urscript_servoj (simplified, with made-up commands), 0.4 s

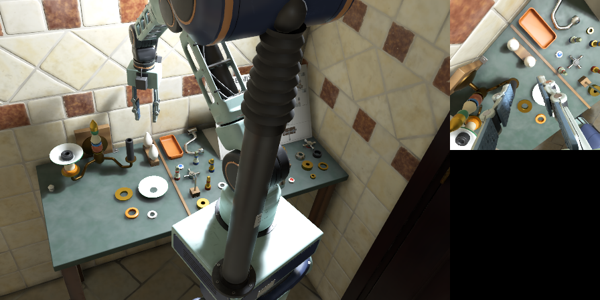R joints 0 42 -10 89 9 49 31, 579 -64 230, 0 1 -100, -70 -71 -1, 45. Torso joints 423. Base. Camera -355 473 1049, 53 -52 -67, -64 -76 9
servoj([-0.0011, 0.7362, -0.1726, 1.5544, 0.1626, 0.8634, 0.5482])
rq_move(173)
set_torso([0.423])
set_base([0.000, 0.000, 0.0000])

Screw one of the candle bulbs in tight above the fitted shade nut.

servoj([0.1236, 0.8691, -0.0380, 1.5674, 0.0504, 0.7050, 0.0668])
